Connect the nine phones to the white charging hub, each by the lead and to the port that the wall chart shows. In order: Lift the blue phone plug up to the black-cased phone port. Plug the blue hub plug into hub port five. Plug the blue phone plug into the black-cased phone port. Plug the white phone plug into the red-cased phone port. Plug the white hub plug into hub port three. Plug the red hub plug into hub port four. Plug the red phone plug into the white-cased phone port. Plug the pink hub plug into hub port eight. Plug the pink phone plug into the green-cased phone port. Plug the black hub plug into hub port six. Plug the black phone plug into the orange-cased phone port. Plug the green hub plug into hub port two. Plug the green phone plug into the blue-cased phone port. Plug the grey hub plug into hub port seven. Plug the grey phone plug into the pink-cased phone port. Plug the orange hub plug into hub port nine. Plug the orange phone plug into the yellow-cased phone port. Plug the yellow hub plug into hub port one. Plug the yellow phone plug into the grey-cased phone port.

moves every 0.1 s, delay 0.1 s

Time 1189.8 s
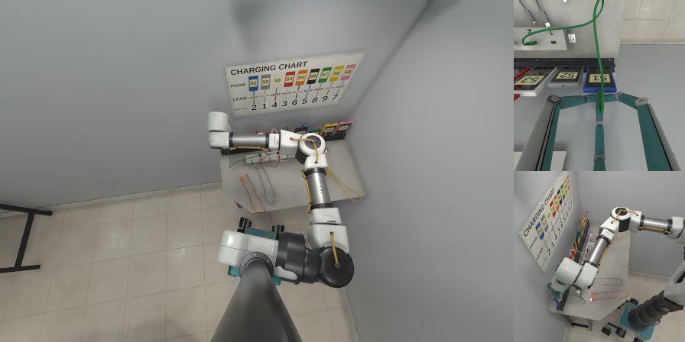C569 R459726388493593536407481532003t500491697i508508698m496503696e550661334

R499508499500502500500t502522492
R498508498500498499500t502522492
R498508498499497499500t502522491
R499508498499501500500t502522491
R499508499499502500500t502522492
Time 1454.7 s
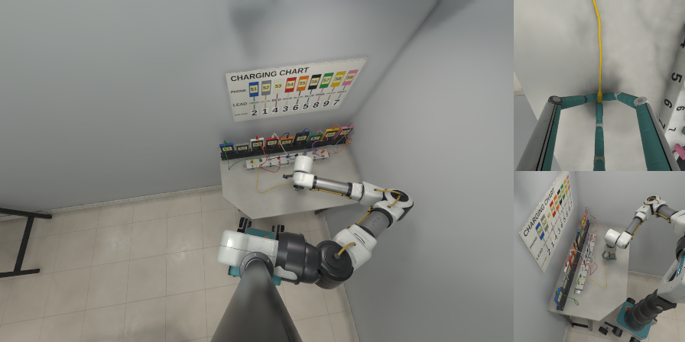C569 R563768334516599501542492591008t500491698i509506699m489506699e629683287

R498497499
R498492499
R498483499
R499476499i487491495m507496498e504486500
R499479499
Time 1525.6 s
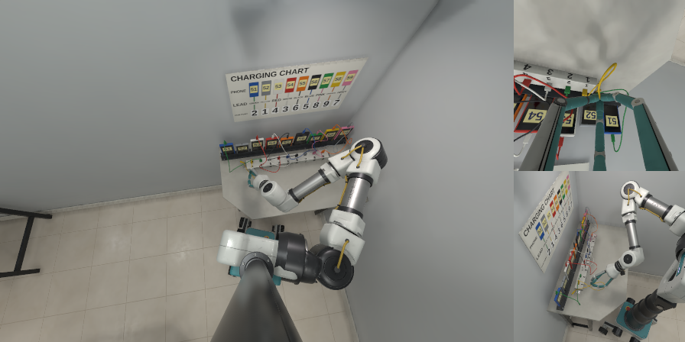C569 R494742340468576556406466493000t500495701i506505700m495504701e596651322

R498485502497507497500e417394492
R495483502496508497500e427416480
R492479501496509498500e427424470
R491476499496510498500e424426459
R490475499497511498500e434437455
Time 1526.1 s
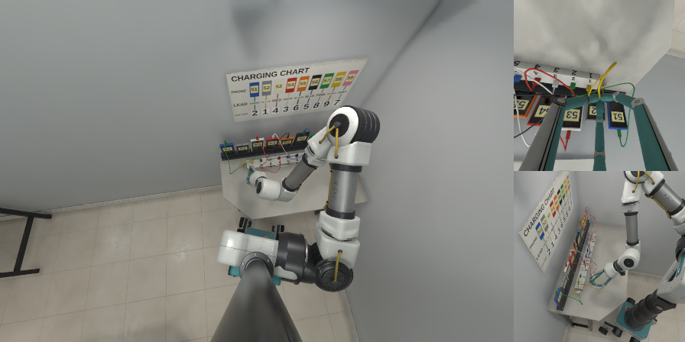C569 R494735341478580556405469507000t500495701i506505700m495504701e554599316

R490477499497510498500e455455461
R491480500498509499500
R494486500498506499500
R496492499
hold
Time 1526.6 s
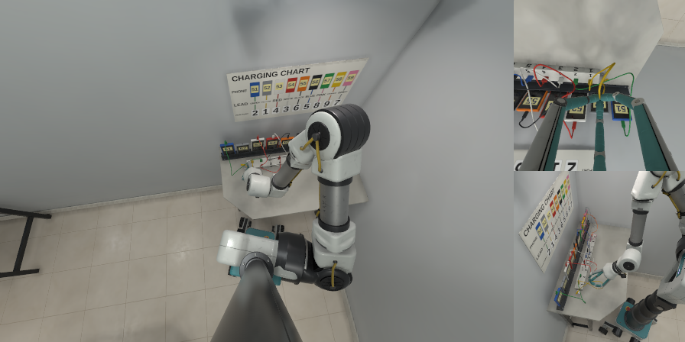C569 R492728341486582556406472519000t500495701i506505700m495504701e542586305

hold
hold
R499499500
R498495502499501500500
R496491506497502499500e506492493
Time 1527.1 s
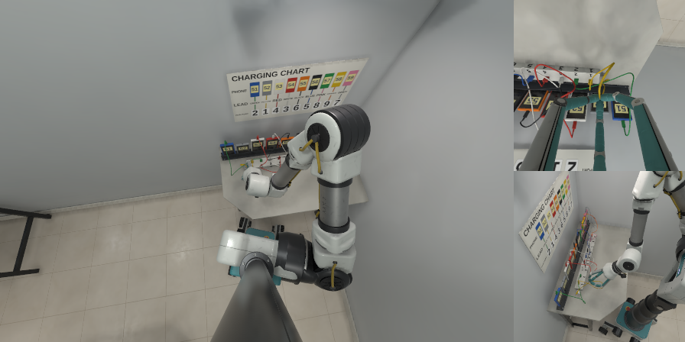C569 R492727341487582555406472519000t500495701i506505700m495504701e541585304

R495485510494503499500e507487486
R494481513492503498500e506484482
R494477514491503498500e499479475
R493475513491504498500e491478470
R494474510491504498500e483477465
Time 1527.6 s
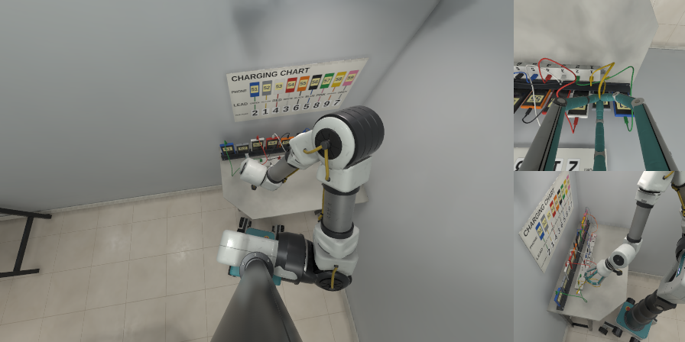C569 R490721346491588547406476525000t500495701i506505700m495504701e543580297

R495474508492503498500e477479463
R496476507493502499500e479483468
R497481504494502499500e484489476
Re492495487
hold
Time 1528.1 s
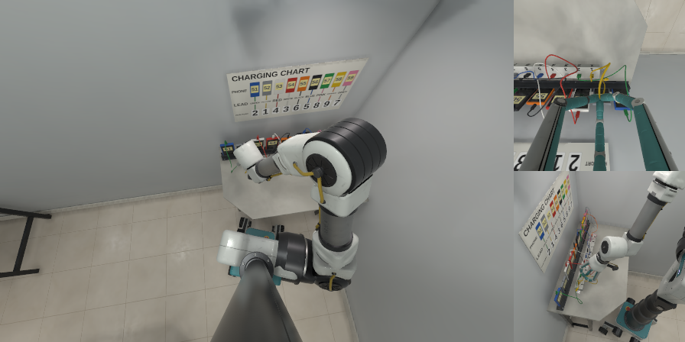C569 R489711349494592538407481532000t500495701i506505700m495504701e535571284

hold
R499499499
hold
hold
R499499499
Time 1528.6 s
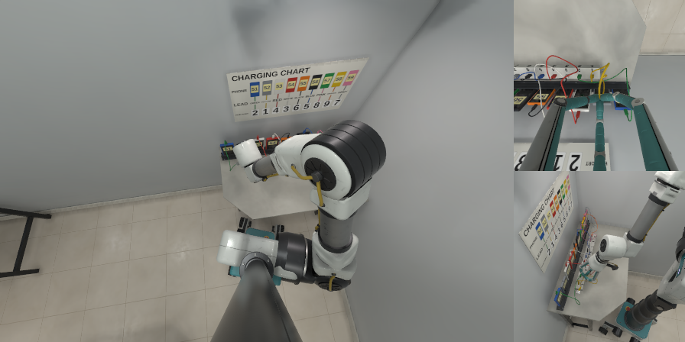C569 R490711349494593537407482532000t500495701i506505700m495504701e534571282

hold
hold
hold
hold
hold
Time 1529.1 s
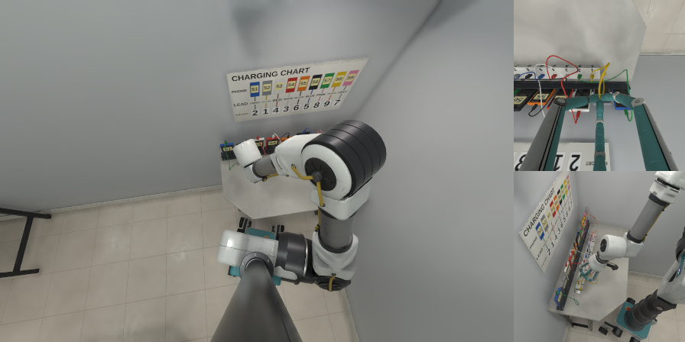C569 R490711349494593537407482532000t500495701i506505700m495504701e534571282

hold
hold
hold
hold
hold
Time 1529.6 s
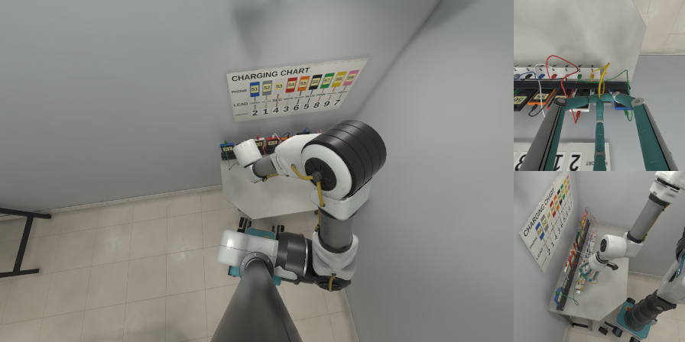C569 R490711349494593537407482532000t500495701i506505700m495504701e534571282

hold
hold
hold
hold
Re505501505
Re522505517
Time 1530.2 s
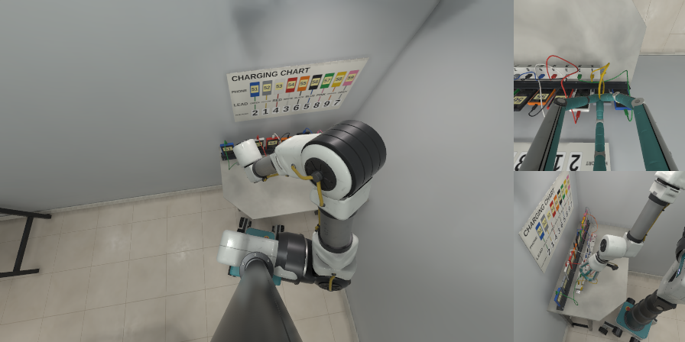C569 R490711349494593537407482532000t500495701i506505700m495504701e534571282

Re539511529
Re551518538
Re553524540
Re551529540
Re549534539
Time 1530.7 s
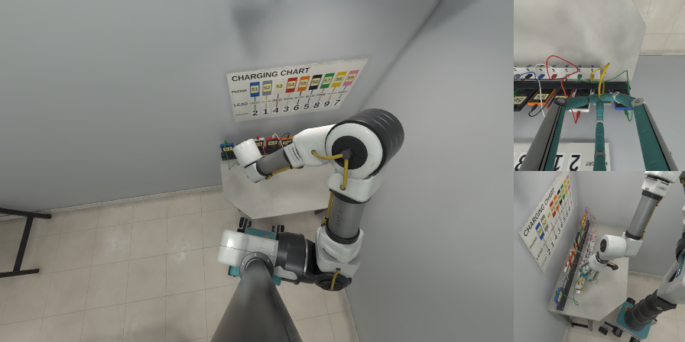C569 R490711349494593537407482532000t500495701i506505700m495504701e549576293

Re546538538
Re543542536
Re540546534
Re536550532
Re533552529
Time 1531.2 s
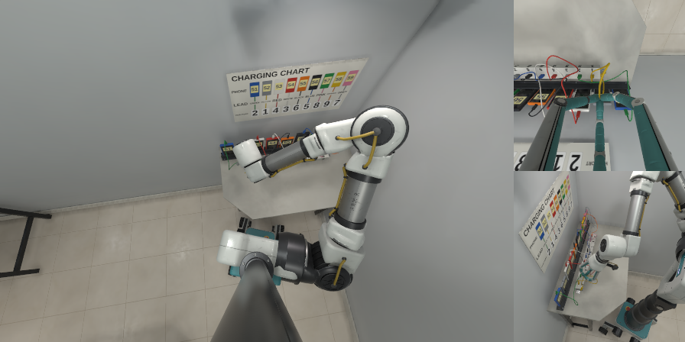C569 R489711348494593537407482532000t500495701i506505700m495504701e568592309

Re529555527
Re526557525
Re522560523
Re519561520
Re515563517
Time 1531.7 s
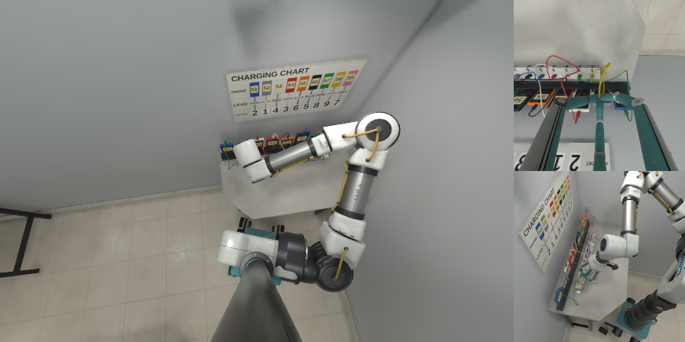C569 R489711348494593537407482532000t500495701i506505700m495504701e580616321

Re511563514
Re507565512
Re504557509
hold
hold
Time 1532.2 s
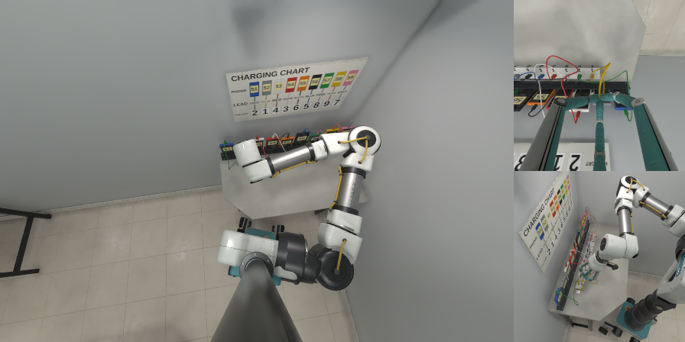C569 R489711348494593536407482532000t500495701i506505700m495504701e584646327

hold
hold
R497501495497502500500
R495503491492503499500
R492507486487506499500
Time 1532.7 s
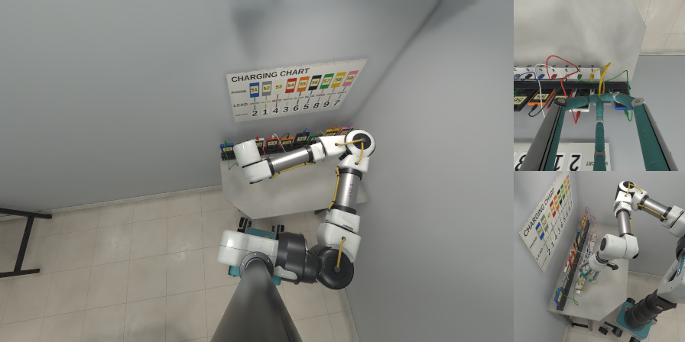C569 R489712348495593535407482533000t500495701i506505700m495504701e583647328

R490510483484507498500
R491515485486507498500
R493520488490506499500
R495526493494506500500
R496530495496506500500
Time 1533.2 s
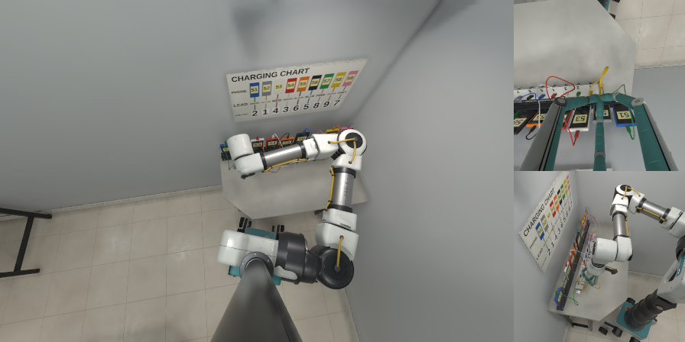C569 R486718341499598517411491545000t500495701i506505700m495504701e578651330

R495531496498506500500
R494529495499506500500
R494527490499506500500
R493525487500506500500
R492525483500506500500
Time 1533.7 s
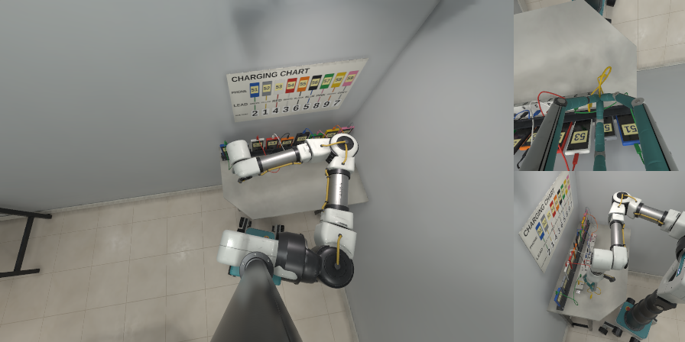C569 R485730339500599514415493552000t500495701i506505700m495504701e576658330

R491525481500507500500
R491525481500507500500
R491525481500507500500
R491524481500506500500
R490523479500505500500
